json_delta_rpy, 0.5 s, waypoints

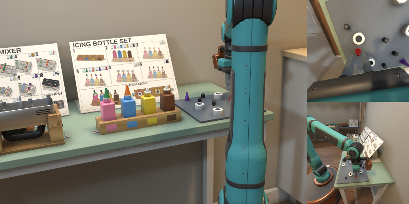R 405 -413 65, 0 0 -100, 39 92 0, 23. Camera -494 848 506, 70 -64 -31, -68 -73 -4

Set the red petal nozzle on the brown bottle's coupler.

{"arm": {"position": {"x": 0.5, "y": 0.8, "z": -15.3}}}
